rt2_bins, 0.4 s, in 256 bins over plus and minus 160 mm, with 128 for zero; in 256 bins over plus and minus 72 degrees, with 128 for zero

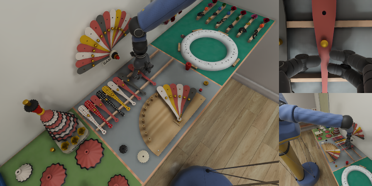R 832 -244 785, 1 0 -100, -6 -100 0, 13, tips 0 -20 159, 15 17 160, -15 14 160. Base. Camera 377 166 1590, 40 -32 -86, -72 -69 -8

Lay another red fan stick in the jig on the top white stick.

0 102 131 177 128 128 126 255 128 128 128 128 128 128 128 128 128 128 128 128
